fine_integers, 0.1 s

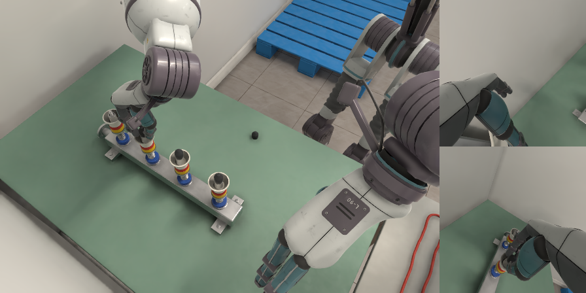R 755 -202 186, 1 1 -100, 21 -98 -1, 9, tips 20 39 153, 34 69 155, 9 67 154. L 729 242 323, 0 0 -100, -100 0 0, 119, tips 21 13 152, 30 -130 154, 6 -130 154. Base. Camera 900 271 794, -35 -43 -83, -77 64 -2
75520,-20159,18630,-31098,-3354,-192,851,1985,3874,15302,3411,6861,15502,902,6668,15384,72876,24176,32273,-22208,22207,23,11900,2135,1348,15195,2996,-12959,15360,581,-13010,15448,0,0,0

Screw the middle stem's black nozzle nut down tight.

75580,-20002,18730,-31372,1422,34,938,1985,3774,15302,3418,6897,15503,870,6739,15391,72942,24193,32258,-22208,22223,2,11900,2133,1347,15195,2996,-12955,15362,581,-13006,15449,0,-10,1
